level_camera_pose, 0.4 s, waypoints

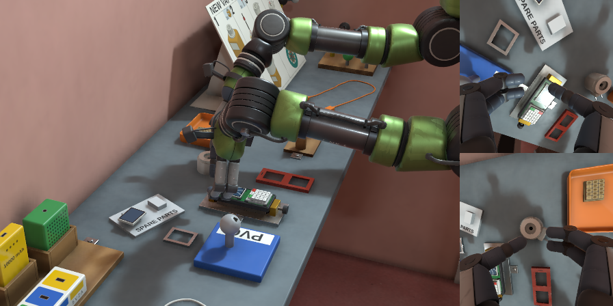R -12 634 1207, -36 93 0, 33 13 94, 27, tips 0 -22 128, 12 22 130, -12 22 130. L -13 643 1017, -22 97 11, -15 -14 98, 33, tips 0 26 130, 12 -25 131, -12 -25 131. Camera 712, 1 49 87, 100 -2 0
R497658552464593500533513594027t500500500i500500500m500500500 L497661504478597511485486598033t500500500i500500500m500500500

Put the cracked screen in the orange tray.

R503660524488599498535506593031t500498502i500502501m500502501 L468663498488599503425489565033
